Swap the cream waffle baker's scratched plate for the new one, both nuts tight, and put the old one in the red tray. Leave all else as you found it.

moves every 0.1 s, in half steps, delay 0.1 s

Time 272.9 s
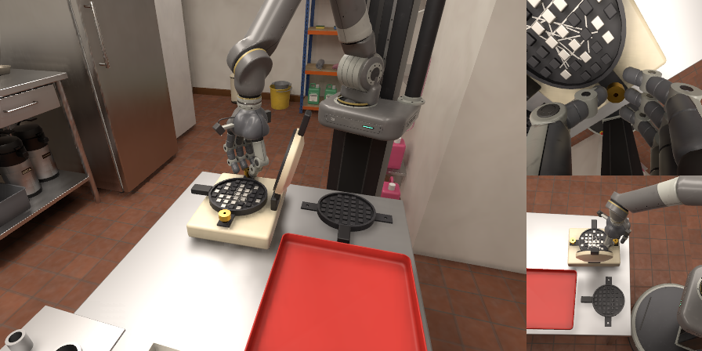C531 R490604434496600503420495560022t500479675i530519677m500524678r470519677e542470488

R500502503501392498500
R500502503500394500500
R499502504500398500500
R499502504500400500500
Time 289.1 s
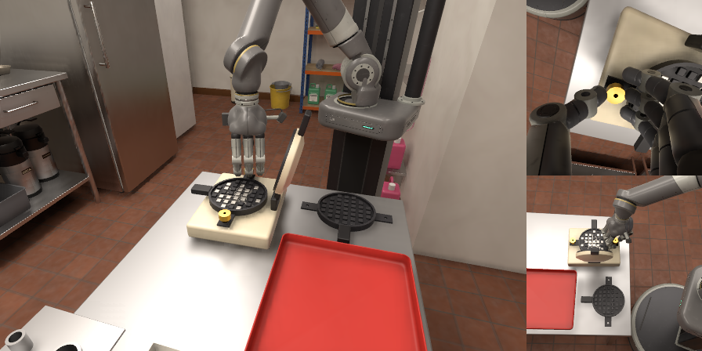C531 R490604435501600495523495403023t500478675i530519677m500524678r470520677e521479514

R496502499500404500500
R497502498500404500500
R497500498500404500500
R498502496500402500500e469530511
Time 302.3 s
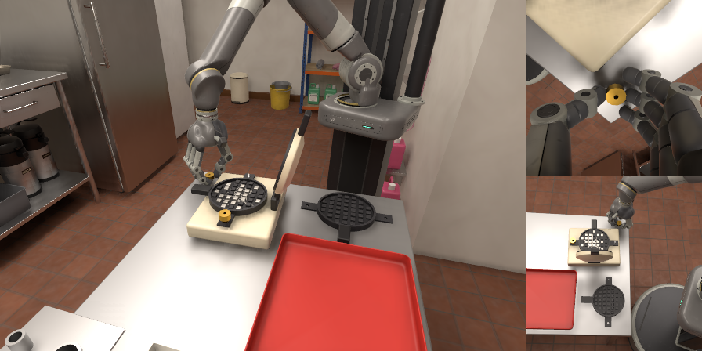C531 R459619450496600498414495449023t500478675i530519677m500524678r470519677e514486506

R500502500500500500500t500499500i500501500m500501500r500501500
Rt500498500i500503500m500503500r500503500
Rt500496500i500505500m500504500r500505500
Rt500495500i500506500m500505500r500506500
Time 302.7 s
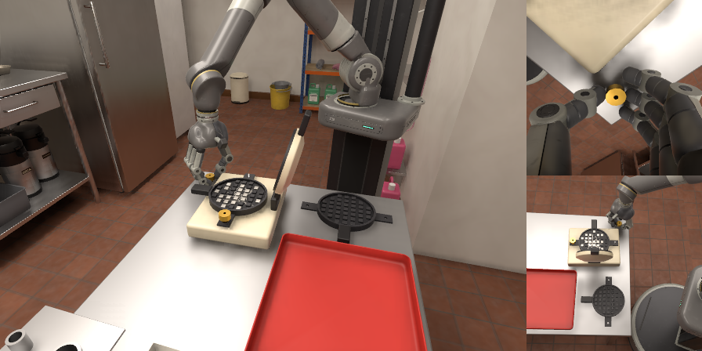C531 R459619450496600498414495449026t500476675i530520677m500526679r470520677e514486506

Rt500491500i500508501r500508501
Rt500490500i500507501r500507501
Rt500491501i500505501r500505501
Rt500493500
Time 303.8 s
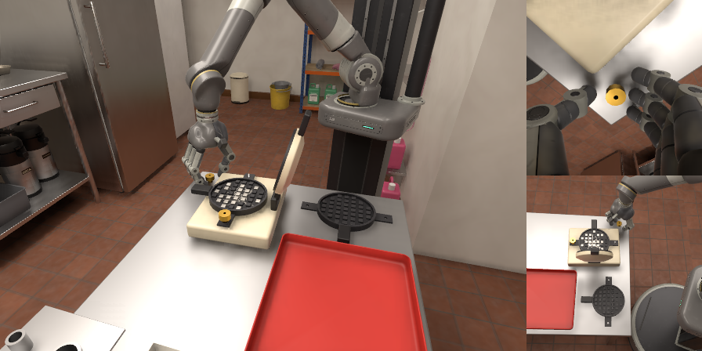C531 R459619450496600498414495449043t500464676i530530678m500530679r470530678e514486506

R500484500t500503500
R500472500
R500464497500506500500t500500499i500502500m500502499r500502500
R504456488496528505500
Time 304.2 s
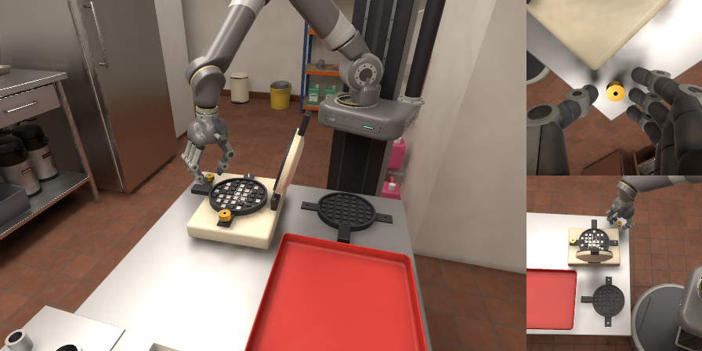C531 R459615450495600498414495449041t500466676i530531678m500530679r470531678e517483506

R509452476491550511500t500499500
R512450461487564513500
R515450451482572514500e565458462
R516452447479572514500e567462463
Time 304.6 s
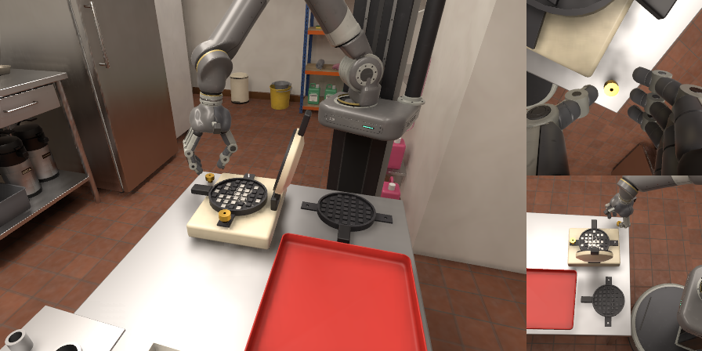C531 R461603442484598493401484496044t500465676i530532678m500532678r470532678e530474500

R519456444476570511500
R517464442473568509500
R518470438472568503500
R523480429470572497500
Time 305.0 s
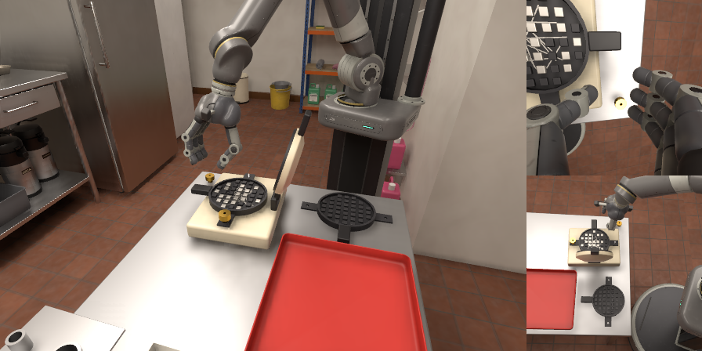C531 R465594428472595485415483550044t500465676i530532678m500532678r470532678e541469494

R521486422469576491500
R522490413474584482500
R525492403479592471500
R525492397488596463500e473540428
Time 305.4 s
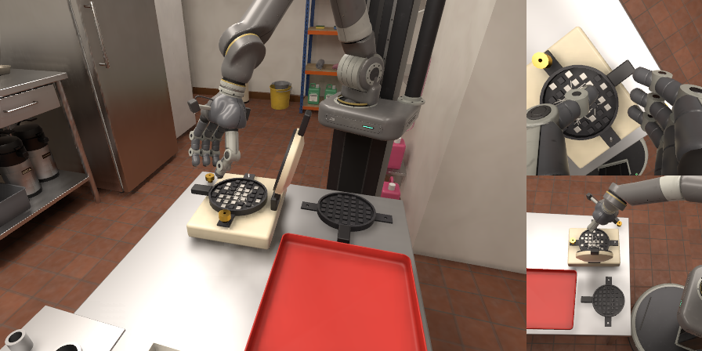C531 R470592412474595483455503589044t500465676i530532678m500532678r470532678e543472482

R523494399498596460500e463554418
R522496408507596465500e469564407
R521500418512594469500
R514512443512580479500
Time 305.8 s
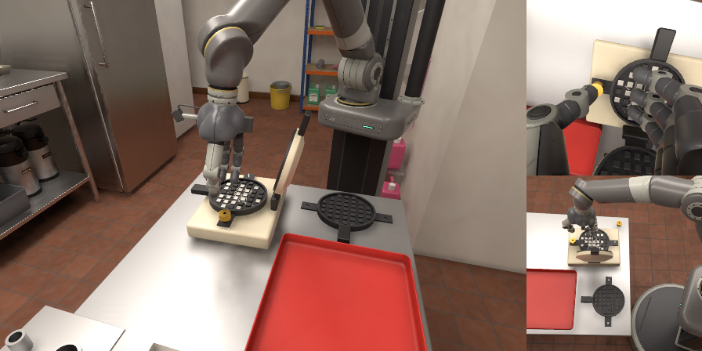C531 R476590391494600497530505595044t500465676i530532678m500532678r470532678e536486462

R506522469510562487500
R501516488506536492500
R500506497
hold
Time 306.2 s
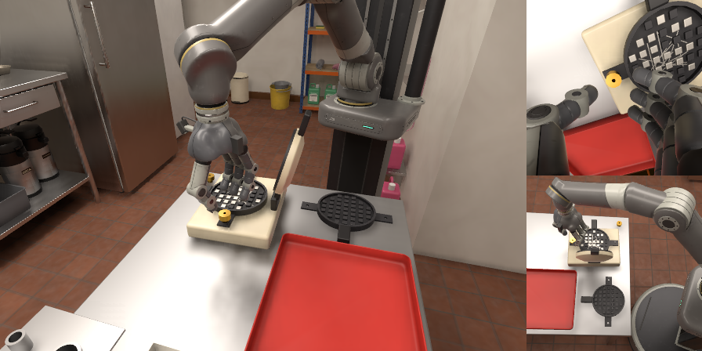C531 R478594384504600505564494576044t500465676i530532678m500532678r470532678e534493454

hold
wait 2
R499500502
hold
R499500502
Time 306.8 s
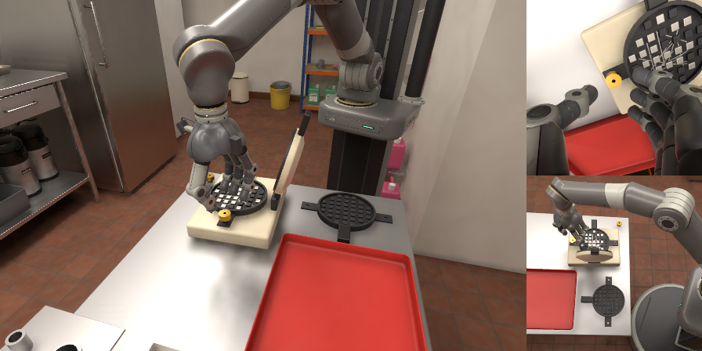C531 R478593385504600504564494577044t500465676i530532678m500532678r470532678e534493455

hold
hold
R500516500
R500530500
R498538499499500502500
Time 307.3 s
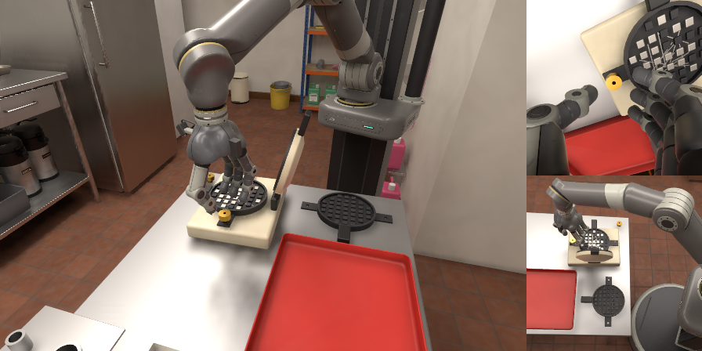C531 R477598385504600504564494577044t500465676i530532678m500532678r470532678e533494454

R498534499
R500528500
R500522500
R502512501
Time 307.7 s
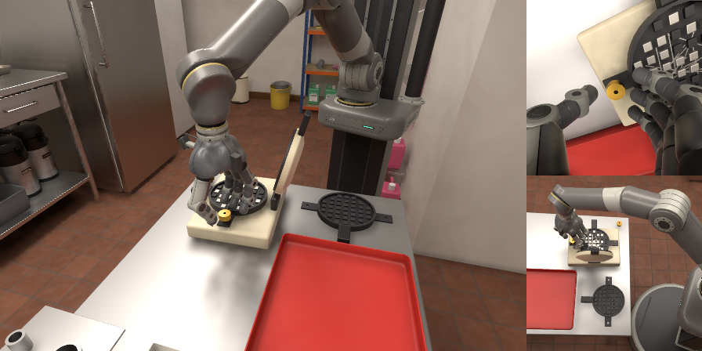C531 R477604384503600504564495577044t500465676i530532678m500532678r470532678e532496453

hold
R500498500
Rt500504500i500496500m500497500r500496500
Rt500512500i500488500m500489500r500488500
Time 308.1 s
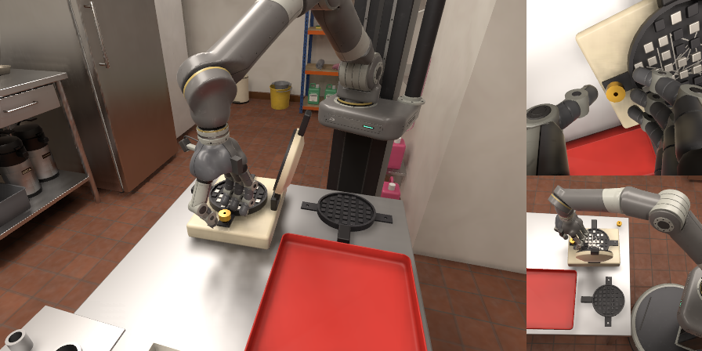C531 R477604384503600504564495577043t500466676i530532678m500532678r470532678e532496453

Rt500512500m500489500
Rt500502499i500499500m500499500r500499500
Rt500503498i500501499m500500499r500500499
Rt500504498i500500499m500498499r500500499
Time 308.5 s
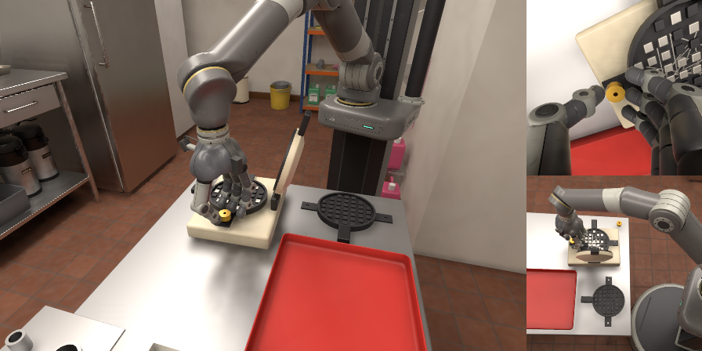C531 R477604384503600504564495577029t500474675i530525678m500526678r470525678e532496453

Rt500508498i500496499m500495499r500496499
hold
Ri500497500
Rm500495499r500498500
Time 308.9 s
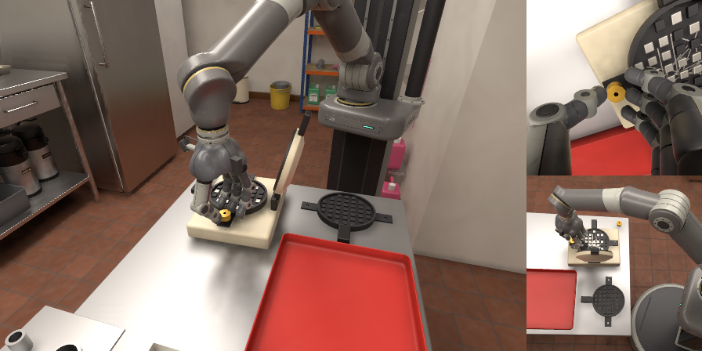C531 R477604384503600504564495577023t500478674i530520677m500525678r470520677e532496453

hold
Ri500499500m500494499
Rt500504499r500499500
Ri500499500
Ri500499500
R500500500500492500500r500499500
R500500500500452500500t500505499e488502509
R503500500500410500500i500499500
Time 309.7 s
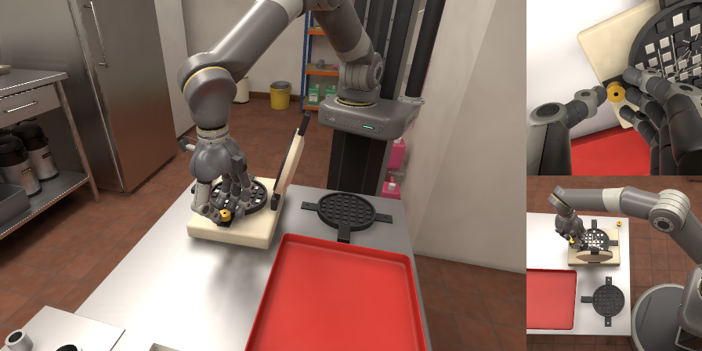C531 R477604384502600504550495586023t500479674i530519677m500525678r470519677e531496454

R503500500500392500500m500494499
R503502500500388500500
R502502501500388500500i500499500m500493499r500499500e484496520
R503500502500390500500t500505499m500493498
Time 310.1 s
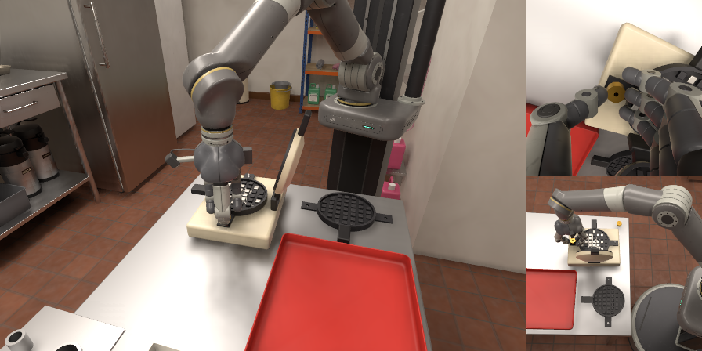C531 R478604384498600504468495595022t500479675i530518677m500525678r470519677e528495457

R503502502500392500500
R500502503500394500500
R500502503500394500500i500499500m500493498r500499500e479496527
R499502504500394500500
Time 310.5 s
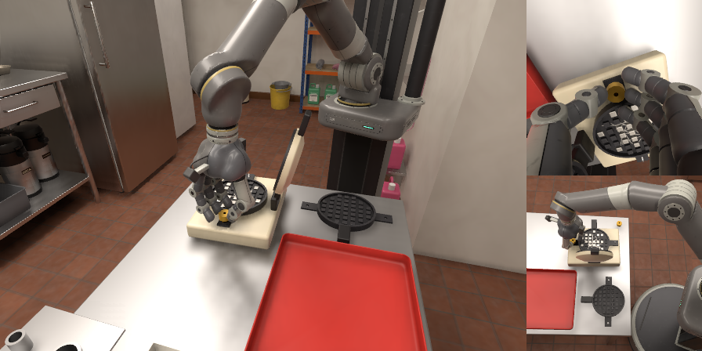C531 R479604385495600502408495540022t500479675i530518677m500525678r470518677e525494462

R499502504500396500500
R498502503502398501500
R498502503500400500500e475506526
R498502503500402500500
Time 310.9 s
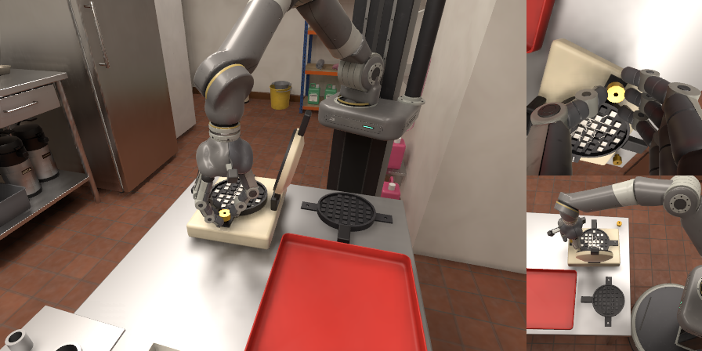C531 R479604385495600497412494453022t500479675i530517677m500524678r470517677e521494468

R496502502500404500500
R496502502501404498500
R496502502501404498500e471518521
R494502501500404500500e467522522
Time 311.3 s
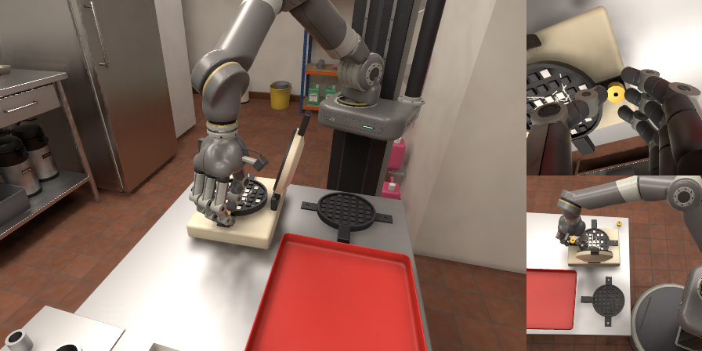C531 R478604386498600495459495409022t500479675i530517677m500524678r470517677e515496473

R496502499500406500500
R496502499500408500500e475524513
R496502499500408500500
R497504498500408500500
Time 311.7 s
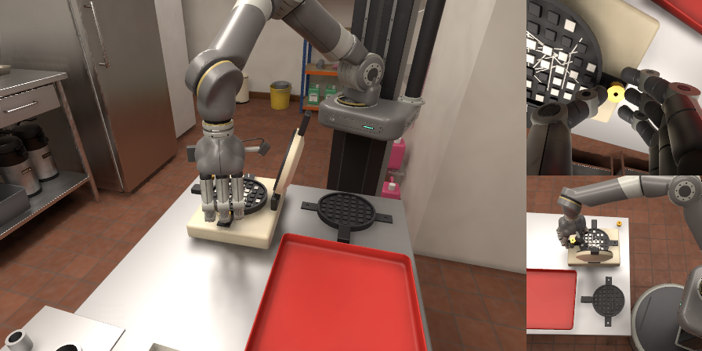C531 R478603386501600495538495408022t500479675i530517677m500524678r470517677e510501476

R497502498500408500500
R497502498500408500500
R498504496500408500500e482524496
R498502496500408500500i500501500r500501500
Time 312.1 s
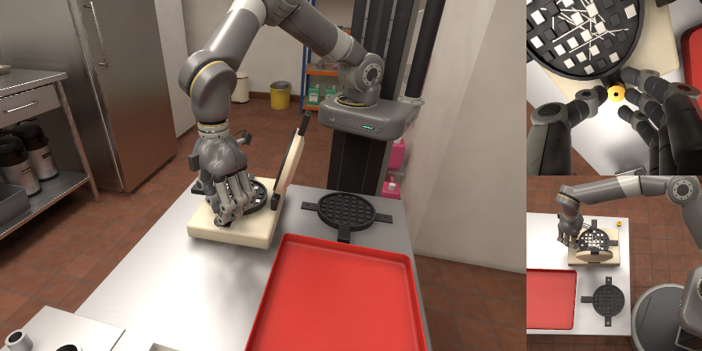C531 R477604385504600497590495456022t500479675i530517677m500525678r470517677e506505476

R498502496501408498500
R500502497502408501500
R501502496502406501500e491520493
R502504497500404500500i500499500r500499500e473542505
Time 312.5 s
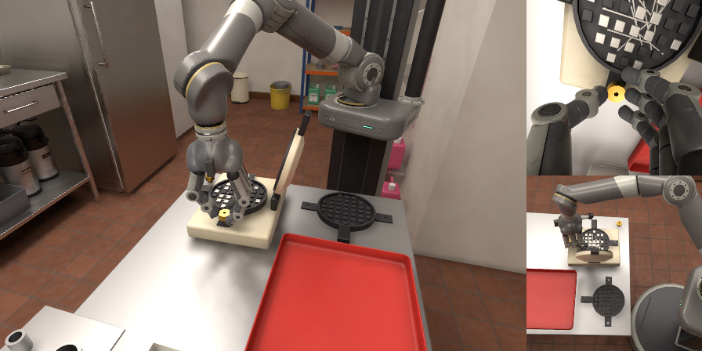C531 R477603385504600501596496527022t500479675i530518677m500525678r470518677e505509475

R502504497501406498500e471548508
R503502500500434500500t500502499m500497499
R503502500500474500500t500499500i500501500m500501500r500501500
Rt500498500i500503500m500502500r500503500
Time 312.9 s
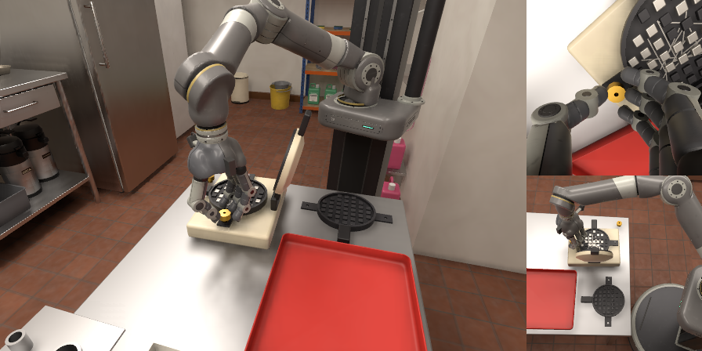C531 R477603385504600503578496562023t500478675i530517677m500525678r470517677e501514476

Rt500497500i500504500m500503500r500504500
Rt500496500i500505500m500504500r500505500
Rt500494500i500506501m500503500r500506501
Ri500506501m500500499r500506501
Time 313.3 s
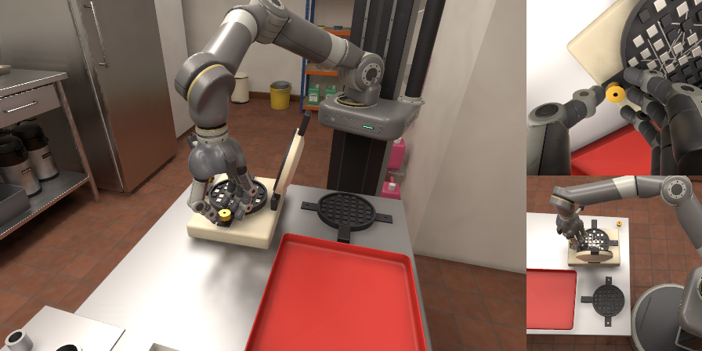C531 R477604385504600503579495562031t500474675i530522677m500529678r470522677e501515476

Rm500498500
R500500500
Rm500499500
R502496501500530500500i500501500r500501500
R503492502500570500500e526460490
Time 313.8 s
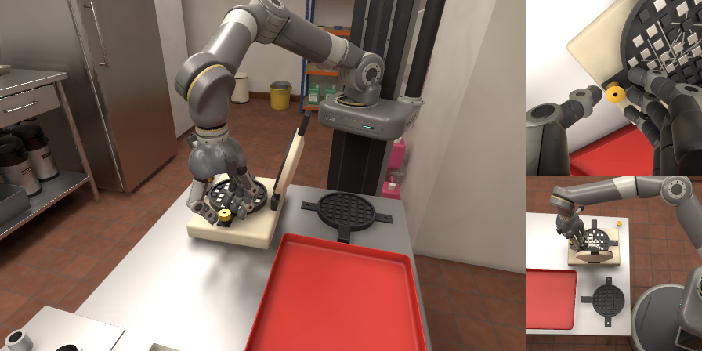C531 R477604385504600503581495559033t500471675i530526678m500527678r470526678e501514476

R502490501500594500500e550432478
R503492500500602500500e562430470
R499496502500604500500e564440467
R496498502499602502500
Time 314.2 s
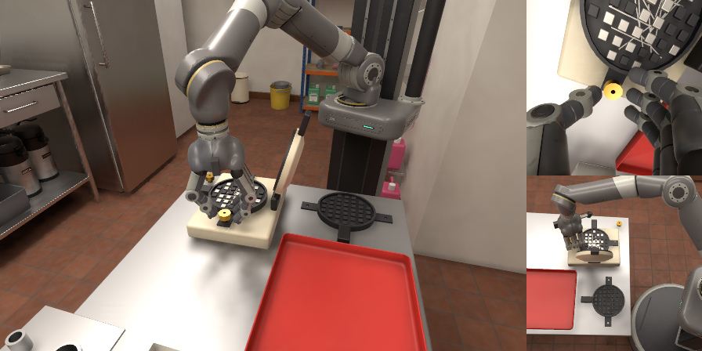C531 R478603385505600500599495490033t500471675i530527678m500527678r470527678e514500470

R499496502499598502500
R499500502500596500500
R500500500500596500500
R503500500500596500500
